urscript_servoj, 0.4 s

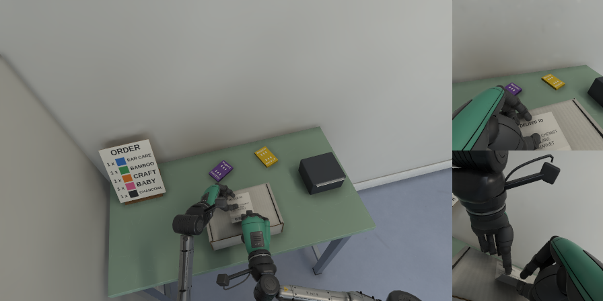R joints 68 3 -71 89 -25 -78 82, 639 114 122, 70 7 -71, 71 -11 70, 1, tips 15 32 125, 17 50 125, 7 45 63, -10 43 56, -22 42 51. L joints 60 21 -19 76 51 -67 31, 714 138 99, 5 -63 -78, -100 -7 -1, 13, tips 16 -27 124, 16 -65 125, 6 -44 75, -10 -40 66, -21 -39 60. Torso joints 162. Base. Camera 308 149 933, 59 -2 -81, -14 -99 -8
servoj([1.1943, 0.0552, -1.2422, 1.5466, -0.4328, -1.3690, 1.4343]) # right
rq_move(253) # right
set_thumb([0.015, 0.032, 0.125]) # right
set_index([0.017, 0.050, 0.125]) # right
set_middle([0.007, 0.045, 0.063]) # right
set_ring([-0.010, 0.043, 0.056]) # right
set_little([-0.022, 0.042, 0.051]) # right
servoj([1.0471, 0.3694, -0.3272, 1.3212, 0.8839, -1.1653, 0.5365]) # left
rq_move(222) # left
set_thumb([0.016, -0.027, 0.124]) # left
set_index([0.016, -0.065, 0.125]) # left
set_middle([0.006, -0.044, 0.075]) # left
set_ring([-0.010, -0.040, 0.066]) # left
set_little([-0.021, -0.039, 0.060]) # left
set_torso([0.162])
set_base([0.000, 0.000, 0.0000])

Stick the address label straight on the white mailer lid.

servoj([1.1698, 0.1021, -1.2443, 1.6718, -0.4355, -1.4362, 1.4073]) # right
rq_move(186) # right
set_thumb([0.015, 0.016, 0.124]) # right
set_index([0.015, 0.069, 0.126]) # right
set_middle([0.006, 0.043, 0.073]) # right
set_ring([-0.010, 0.041, 0.062]) # right
set_little([-0.021, 0.040, 0.057]) # right
servoj([1.0456, 0.3677, -0.3288, 1.3175, 0.8811, -1.1608, 0.5343]) # left
set_thumb([0.014, -0.028, 0.124]) # left
set_index([0.015, -0.065, 0.125]) # left
set_middle([0.006, -0.044, 0.074]) # left
set_base([0.000, 0.000, 0.0001])
